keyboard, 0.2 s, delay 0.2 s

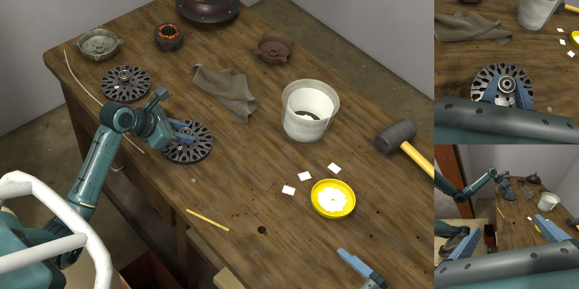R 187 787 331, -44 42 79, 74 -33 59, 110. L -43 1011 807, 71 64 31, 39 1 -92, 31. Camera 1052, 3 79 61, 100 -3 0

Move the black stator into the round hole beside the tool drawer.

L> d1 f2 w1 z13
